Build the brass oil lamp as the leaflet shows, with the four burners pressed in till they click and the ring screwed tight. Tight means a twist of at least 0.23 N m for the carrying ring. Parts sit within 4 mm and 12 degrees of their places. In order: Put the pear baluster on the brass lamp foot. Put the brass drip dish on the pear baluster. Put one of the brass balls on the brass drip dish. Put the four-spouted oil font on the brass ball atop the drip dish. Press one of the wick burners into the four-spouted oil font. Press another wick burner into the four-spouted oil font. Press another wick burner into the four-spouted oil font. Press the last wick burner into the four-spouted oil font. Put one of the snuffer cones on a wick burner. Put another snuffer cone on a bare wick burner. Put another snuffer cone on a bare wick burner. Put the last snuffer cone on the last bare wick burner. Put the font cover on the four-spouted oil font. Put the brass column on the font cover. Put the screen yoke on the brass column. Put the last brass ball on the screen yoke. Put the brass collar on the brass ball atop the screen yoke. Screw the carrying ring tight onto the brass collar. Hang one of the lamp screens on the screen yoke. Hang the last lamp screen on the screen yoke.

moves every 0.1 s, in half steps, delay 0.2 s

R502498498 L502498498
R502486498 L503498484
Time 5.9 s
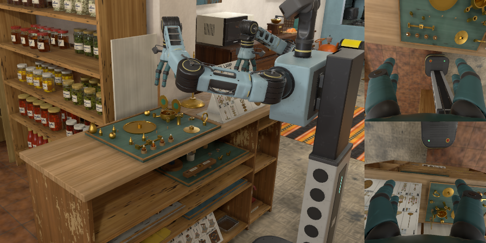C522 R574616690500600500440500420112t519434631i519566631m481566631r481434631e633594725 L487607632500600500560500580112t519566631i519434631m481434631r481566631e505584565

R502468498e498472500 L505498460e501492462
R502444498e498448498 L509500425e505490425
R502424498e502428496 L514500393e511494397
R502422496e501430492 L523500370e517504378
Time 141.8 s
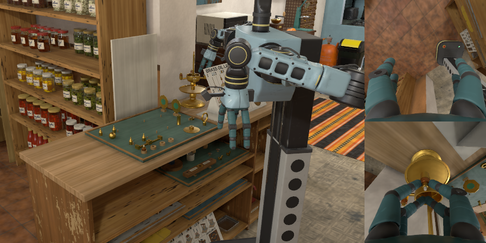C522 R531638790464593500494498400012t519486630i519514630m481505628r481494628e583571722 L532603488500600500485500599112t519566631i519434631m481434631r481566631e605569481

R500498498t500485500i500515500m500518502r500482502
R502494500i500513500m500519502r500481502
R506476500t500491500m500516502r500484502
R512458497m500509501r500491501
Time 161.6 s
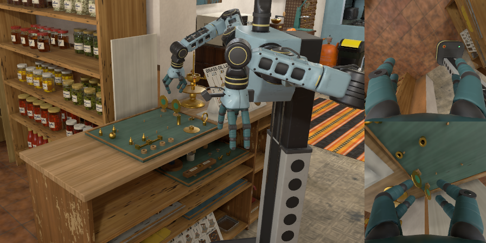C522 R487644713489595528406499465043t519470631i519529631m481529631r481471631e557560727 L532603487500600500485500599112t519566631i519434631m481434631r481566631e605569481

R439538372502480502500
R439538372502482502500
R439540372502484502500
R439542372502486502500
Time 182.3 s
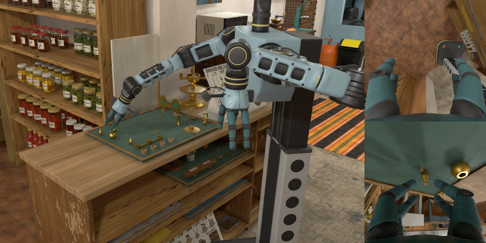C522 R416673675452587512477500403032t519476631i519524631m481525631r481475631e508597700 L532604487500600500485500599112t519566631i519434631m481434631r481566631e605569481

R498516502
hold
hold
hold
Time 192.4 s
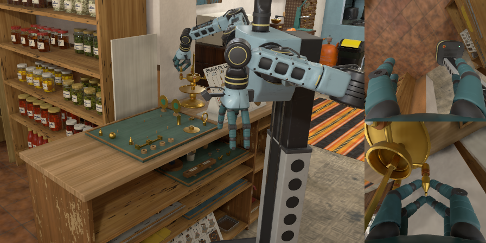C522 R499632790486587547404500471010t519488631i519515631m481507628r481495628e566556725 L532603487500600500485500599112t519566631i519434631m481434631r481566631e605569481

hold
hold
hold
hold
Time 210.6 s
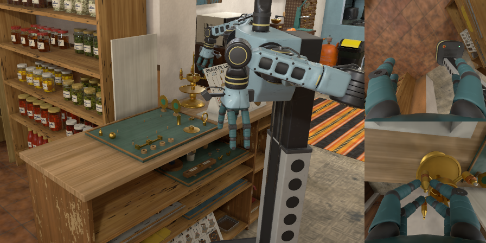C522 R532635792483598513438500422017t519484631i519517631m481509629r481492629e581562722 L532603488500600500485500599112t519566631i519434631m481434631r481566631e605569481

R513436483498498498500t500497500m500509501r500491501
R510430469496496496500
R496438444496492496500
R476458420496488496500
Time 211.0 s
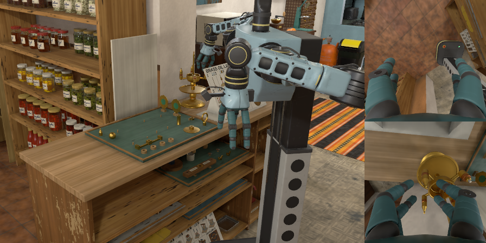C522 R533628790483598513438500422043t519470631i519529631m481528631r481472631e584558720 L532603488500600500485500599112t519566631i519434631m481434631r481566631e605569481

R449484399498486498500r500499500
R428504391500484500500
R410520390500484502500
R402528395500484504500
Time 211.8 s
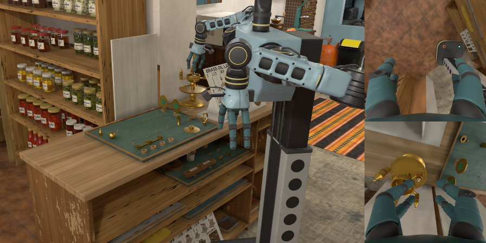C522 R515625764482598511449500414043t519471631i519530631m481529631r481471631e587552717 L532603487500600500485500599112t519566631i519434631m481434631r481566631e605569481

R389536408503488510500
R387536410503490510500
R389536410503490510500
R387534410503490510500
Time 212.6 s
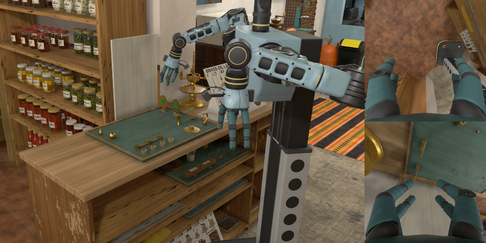C522 R477638733472595512460500408043t519471631i519530631m481529631r481471631e562559726 L532603487500600500485500599112t519566631i519434631m481434631r481566631e605569481

R393532408503492512500
R393532408503492512500
R395532405505492512500
R395532405505492512500
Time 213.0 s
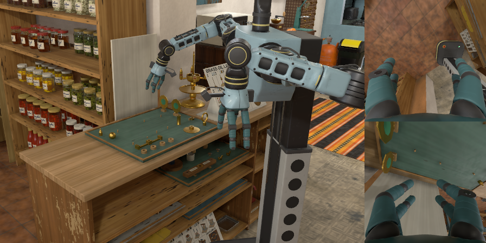C522 R459643719466593513464500407043t519471631i519530631m481529631r481471631e546567727 L532603487500600500485500599112t519566631i519434631m481434631r481566631e605569481

R397532403505492512500
R397532403505494512500
R399532401505494514500
R401534401505494514500e405552439
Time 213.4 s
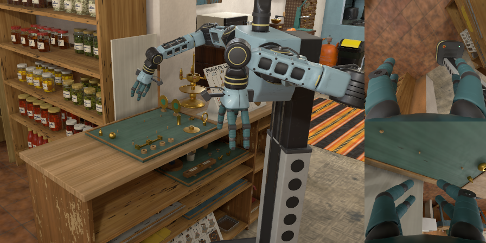C522 R444648706462591513468500405043t519471631i519530631m481529631r481471631e533575724 L532604487500600500485500599112t519566631i519434631m481434631r481566631e605569481

R402536399503494514500
R402536399505494514500
R404538399505492516500
R408542400505492518500
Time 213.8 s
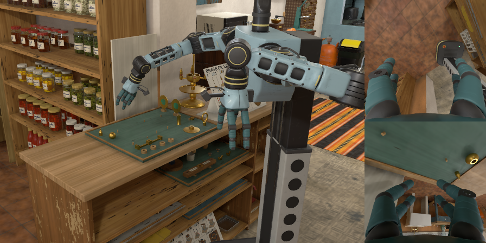C522 R425654688455588514471500404043t519471631i519530631m481529631r481471631e514586711 L532604487500600500485500599112t519566631i519434631m481434631r481566631e605569481

R417546408505494518500
R428548421505494518500
R446546444505496518500
R465538466503496516500
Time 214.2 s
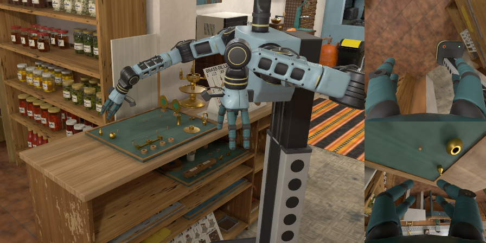C522 R410661672447584514475500403043t519471631i519530631m481529631r481471631e503594696 L532604487500600500485500599112t519566631i519434631m481434631r481566631e605569481

R483526485
hold
hold
hold
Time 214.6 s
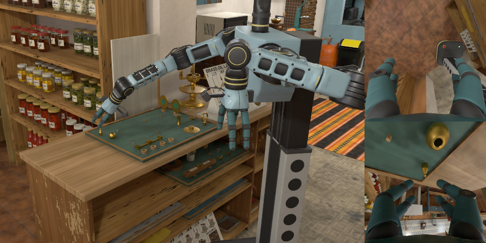C522 R403667666441580514476500403043t519471631i519530631m481529631r481471631e501597690 L532604487500600500485500599112t519566631i519434631m481434631r481566631e605569482

hold
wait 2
R502498504
R502498506
hold
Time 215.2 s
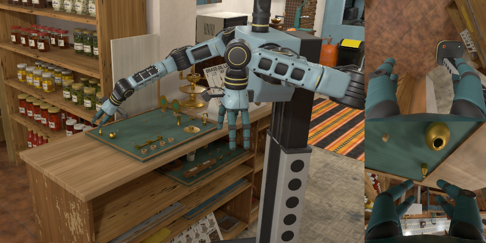C522 R403668666441579514477500403043t519471631i519530631m481529631r481471631e501597690 L532604487500600500485500599112t519566631i519434631m481434631r481566631e605569481

hold
hold
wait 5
R502514502502500502500t500503500i500496500m500497500r500503500
R500530500t500505500i500495500m500496500r500505500
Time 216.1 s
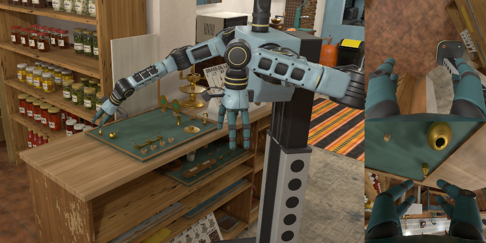C522 R403667666441579514477500403043t519471631i519530631m481529631r481471631e501597690 L532604487500600500485500599112t519566631i519434631m481434631r481566631e605569481

R496544502i500495500m500496500
R492548501t500505500i500495500m500496500r500505500
R492540503t500502500i500495499m500497500
R496530502t500512497i500481494m500482495r500518495
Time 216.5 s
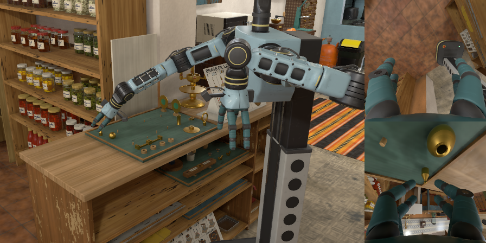C522 R402673667440579515477501403032t519476631i519524631m481525631r481476631e500600687 L532604487500600500485500599112t519566631i519434631m481434631r481566631e605569482

R500516502t500504499i500493498m500494499r500507498
Rt500498501i500504501m500502501r500497501
Ri500510503
hold
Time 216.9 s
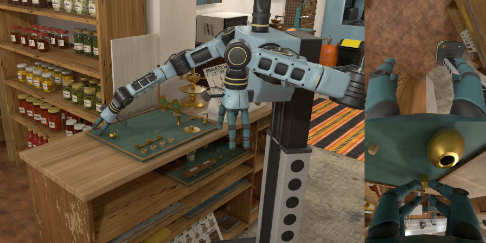C522 R402677667440579515477501403016t519482630i519514629m481515629r481486629e500601684 L532604487500600500485500599112t519566631i519434631m481434631r481566631e605569482

Ri500503501
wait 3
R500498500
hold
hold
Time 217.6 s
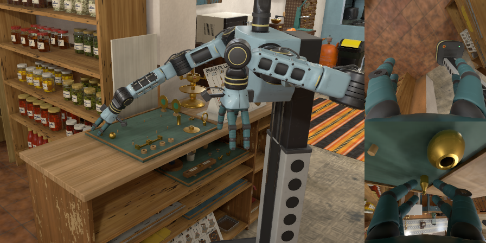C522 R402677667440579515477501403029t519478631i519523631m481522631r481478631e500602684 L532604487500600500485500599112t519566631i519434631m481434631r481566631e605569482

hold
hold
Rt500511500i500488500m500489500r500511500
Rt500504499i500495499m500496499r500505499
Rt500504500i500496500m500497500r500504500
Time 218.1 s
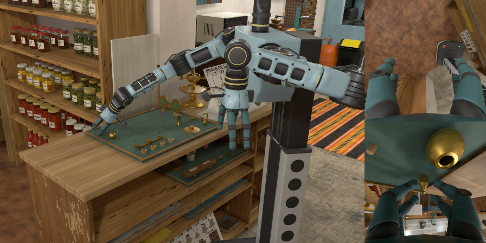C522 R401677666440579515477501403028t519478631i519522631m481522631r481478631e499602683 L532604487500600500485500599112t519566631i519434631m481434631r481566631e605569482

Rt500505500i500495500m500495500r500505500
Rt500505500m500496500r500504500
Rt500501500i500499500m500496500r500504500
Rt500504498i500494497m500497498r500504498
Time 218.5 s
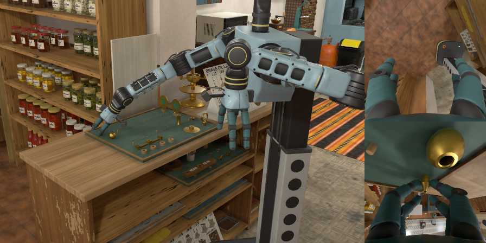C522 R401677666440579515477501403014t519486632i519515632m481514631r481487631e499602683 L532604487500600500485500599112t519566631i519434631m481434631r481566631e605569482

Rt500508496i500487494m500492496r500509496
Rt500512495i500482492m500487494r500514493
Rr500511495
hold
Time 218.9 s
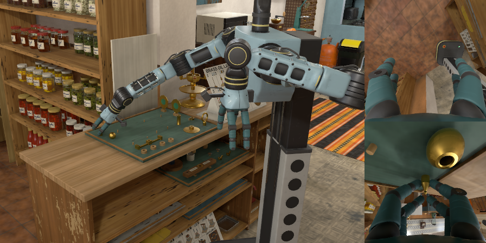C522 R401677667440579515477501403012t519486631i519514631m481508628r481493629e499602683 L532604487500600500485500599112t519566631i519434631m481434631r481566631e605569481

Rt500510496
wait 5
R502494500
R502490500
R502482502
R502474502
R504464502
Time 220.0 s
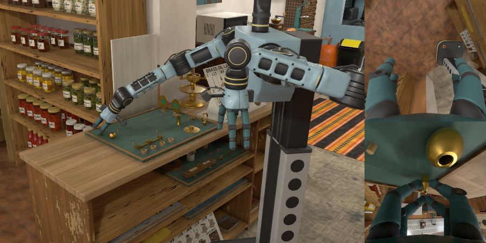C522 R401676666440579515477501403011t519487631i519514631m481506628r481494628e500601684 L532604487500600500485500599112t519566631i519434631m481434631r481566631e605569482

R502458502
R502456502
R502460502
R502466500e499480514
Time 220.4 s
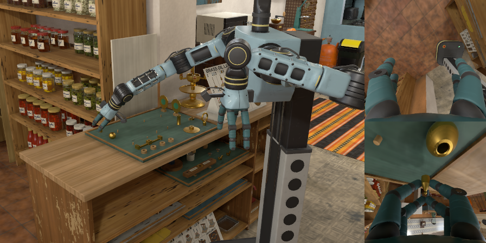C522 R402671666440579515477501403011t519487631i519514631m481506628r481494628e500599687 L532604487500600500485500599112t519566631i519434631m481434631r481566631e605569482

R502476500
hold
hold
hold
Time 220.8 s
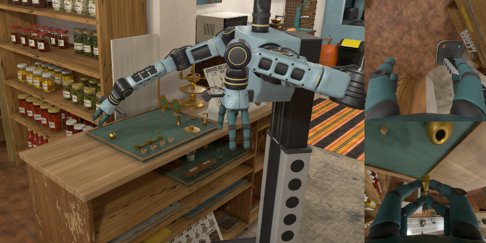C522 R402666666440579515477501403011t519487631i519514631m481506628r481494628e500597689 L532604487500600500485500599112t519566631i519434631m481434631r481566631e605569481

hold
R511480511500504500500
R524462522500510500500
R547444545500520500500
R569438563498526500500
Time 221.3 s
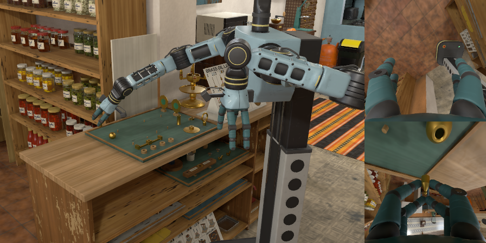C522 R402665667440579515476501403011t519487631i519514631m481506628r481494628e500596690 L532604487500600500485500599112t519566631i519434631m481434631r481566631e605569481

R588440580498532500500
R597444589500534500500
R601450591500536500500
R601452593500538498500
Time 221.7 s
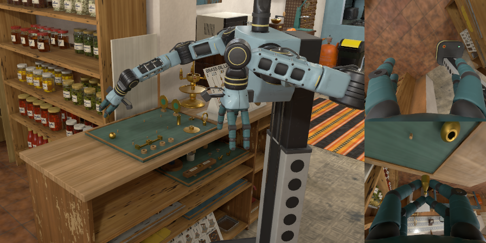C522 R411656675442579522465500406011t519487631i519514631m481506628r481494628e506592701 L532604487500600500485500599112t519566631i519434631m481434631r481566631e605569482

R603454593500540498500
R605456593500544498500
R605456593500546498500
R605456591500548498500
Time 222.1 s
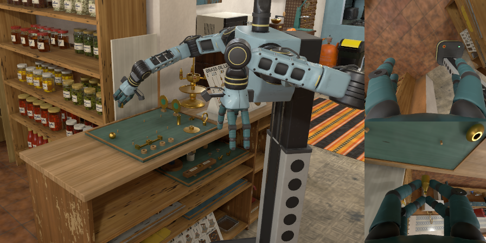C522 R429647691448579534445500417011t519487631i519514631m481506628r481494628e520584716 L532604487500600500485500599112t519566631i519434631m481434631r481566631e605569481

R605456591500550498500
R605458591502550498500
R605458593502550498500
R605458593500550498500
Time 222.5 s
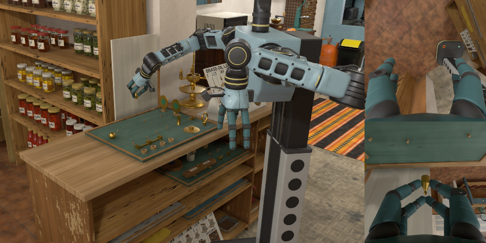C522 R446641706459579546425499434011t519487631i519514631m481506628r481494628e531577723 L532604487500600500485500599112t519566631i519434631m481434631r481566631e605569481

R605460595500550498500
R605460595500548498500
R605462595500546498500
R605464595500544498500e583450506
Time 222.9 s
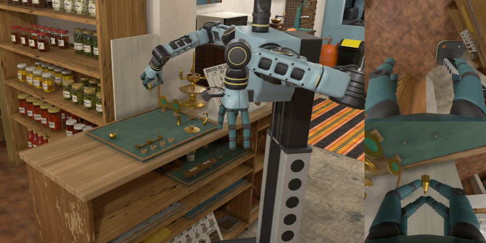C522 R462634721473579555410500456011t519487631i519514631m481506628r481494628e543569726 L532604487500600500485500599112t519566631i519434631m481434631r481566631e605569481

R605466597500542498500e588454502
R605468597500540498500e586458496
R605472599500538498500e588460492
R605474599500536500500
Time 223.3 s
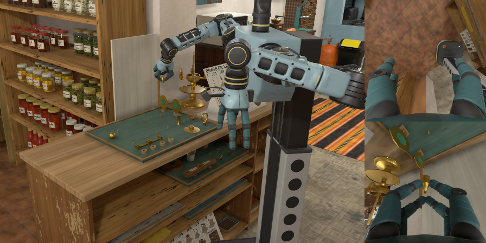C522 R479629736486579560403500478011t519487631i519514631m481506628r481494628e557561727 L532604487500600500485500599112t519566631i519434631m481434631r481566631e605569481

R605478599500534500500
R606480601500532500500
R604486601500530498500
R603490599500530498500
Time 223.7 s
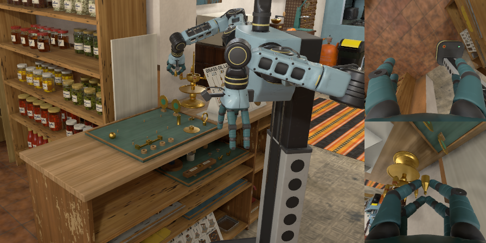C522 R496625752498579561400500497011t519487631i519514631m481506628r481494628e570554724 L532604487500600500485500599112t519566631i519434631m481434631r481566631e605569481

R595500593500528498500
R584510582500528500500e529494488
R563518562502522500500e516502495
R541524539502518500500
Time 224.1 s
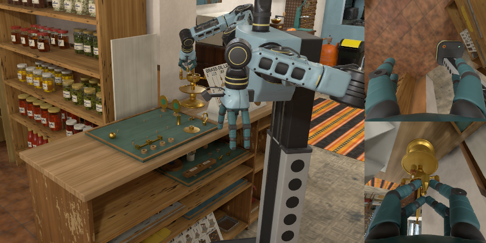C522 R512624767509580560401501513011t519487631i519514631m481506628r481494628e578551721 L532603487500600500485500599112t519566631i519434631m481434631r481566631e605569481

R521518518
R509510507
hold
hold
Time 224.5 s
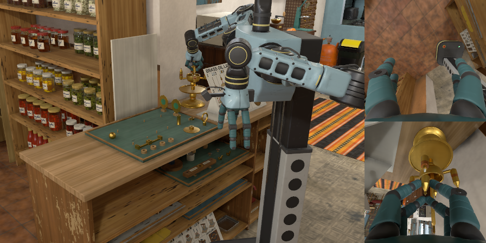C522 R519627774514579559403501522011t519487631i519514631m481506628r481494628e578552721 L532603487500600500485500599112t519566631i519434631m481434631r481566631e605569481

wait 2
R500500498
R498500498
hold
R500500498
hold
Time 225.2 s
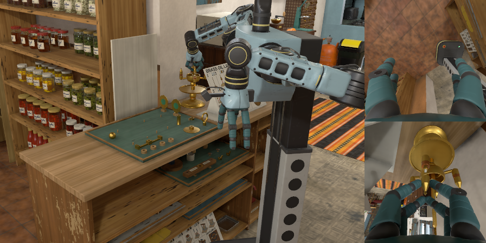C522 R519627774514579559403501523011t519487631i519514631m481506628r481494628e578552721 L532603487500600500485500599112t519566631i519434631m481434631r481566631e605569481

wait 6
R500502496
R500504494500502500500
R500508494
R500510498
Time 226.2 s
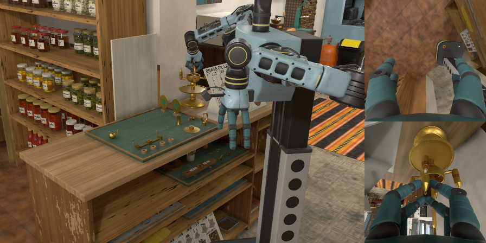C522 R519628774514579559403501523011t519487631i519514631m481506628r481494628e578552721 L532603487500600500485500599112t519566631i519434631m481434631r481566631e605569481

R500512500
R502514500
R502516498
R502518498
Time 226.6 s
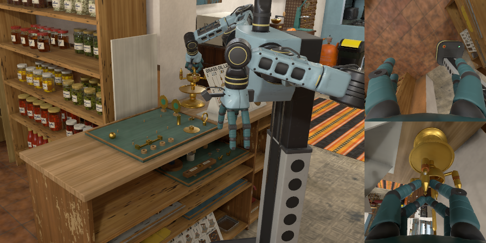C522 R519629773515579559403501524011t519487631i519514631m481506628r481494628e577552722 L532603487500600500485500599112t519566631i519434631m481434631r481566631e605569481

R500518498
R500516500
R500512500
hold
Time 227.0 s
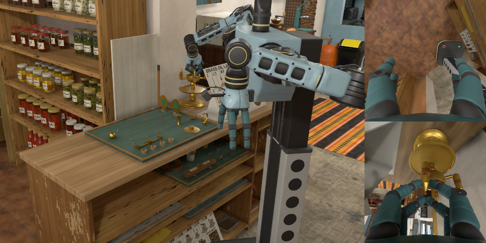C522 R519632773515579559403501524011t519487631i519514631m481506628r481494628e576553722 L532603487500600500485500599112t519566631i519434631m481434631r481566631e605569481

hold
hold
Rt500507498i500487495m500495498r500505498
R500498498t500502499i500495498m500498499r500502499
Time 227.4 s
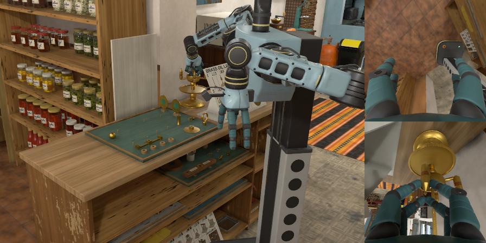C522 R519633773515579559403501524011t519487631i519514631m481506628r481494628e575553722 L532603487500600500485500599112t519566631i519434631m481434631r481566631e605569481

Rt500499500i500501500m500501500r500499500
Rt500497500i500503500m500503500r500497500
R502496498t500496500i500505500m500505500r500495500
R502490498t500483500i500517500m500519502r500480502
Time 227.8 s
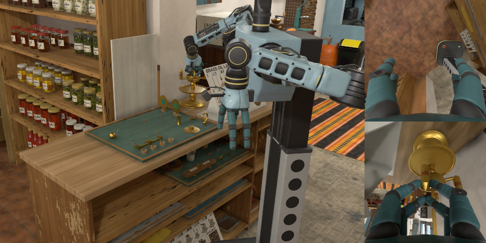C522 R519633773515579559403501524014t519485631i519515631m481508628r481493628e575553722 L532603487500600500485500599112t519566631i519434631m481434631r481566631e605569481

R500474494t500485500i500515500m500520503r500479503
R497456488m500516502r500483502
R494442478i500504500m500509501r500491501
R490436469r500495500
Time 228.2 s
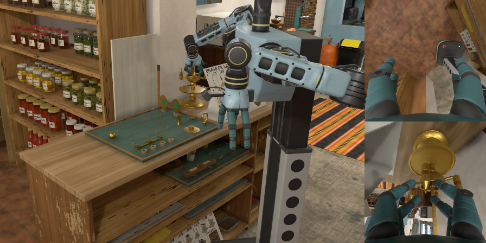C522 R519631772515579559403501524043t519470631i519529631m481524630r481476630e576552722 L532603487500600500485500599112t519566631i519434631m481434631r481566631e605569481

R478456449m500503500
R463486431e485512509
R450528413498498500500e461522519
R441558406e440530524
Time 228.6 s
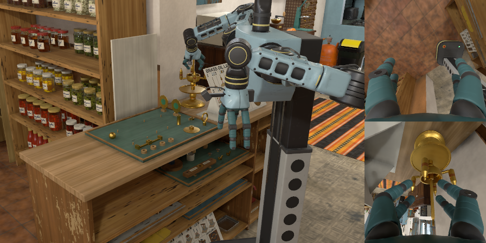C522 R517622767515579559403501523047t519468631i519532631m481531631r481469631e578551721 L532603487500600500485500599112t519566631i519434631m481434631r481566631e605569481

R443580402498496500500e426536525
R447590402500494500500
R456594397500492500500
R464592392500492500500
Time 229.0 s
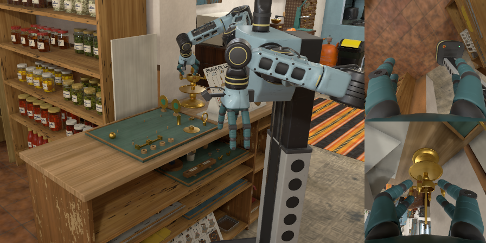C522 R508631752514579559402501522047t519468631i519532631m481531631r481469631e567556725 L532604487500600500485500599112t519566631i519434631m481434631r481566631e605569481

R480586385500492500500
R489576378498492502500
R505566371498492502500
R512556367498492502500
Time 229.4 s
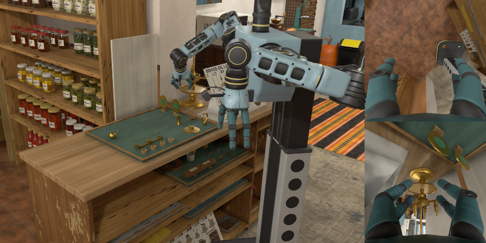C522 R502646735512579560402501518047t519468631i519532631m481531631r481469631e554563727 L532603487500600500485500599112t519566631i519434631m481434631r481566631e605569481

R524548364500492500500
R530540361500492500500
R536536361500492500500
R538534365498492500500
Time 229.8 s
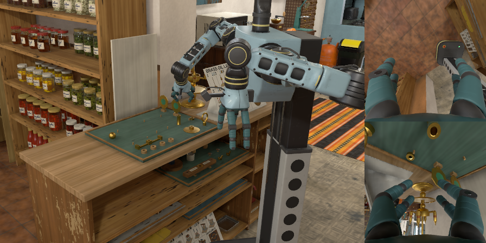C522 R503655714508579561401500513047t519468631i519532631m481531631r481469631e542572726 L532604487500600500485500599112t519566631i519434631m481434631r481566631e605569481

R541536377498492500500e425576461
R538540393500492500500e429572457
R529540426
R521538456500496500500
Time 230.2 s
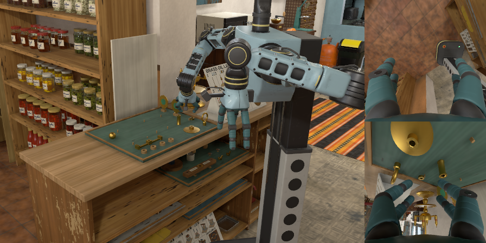C522 R508660695506579561400500510047t519468631i519532631m481531631r481469631e533582723 L532604487500600500485500599112t519566631i519434631m481434631r481566631e605569481

R511526481
R506514494
hold
hold
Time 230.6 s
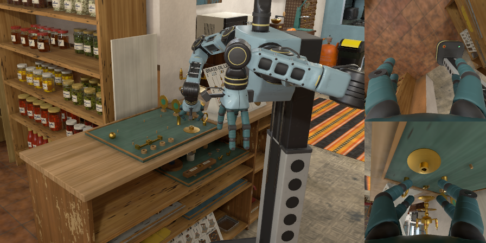C522 R512667684504579562400500507047t519468631i519532631m481531631r481469631e526590717 L532604487500600500485500599112t519566631i519434631m481434631r481566631e605569481

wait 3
R502500502
R504500504
hold
hold
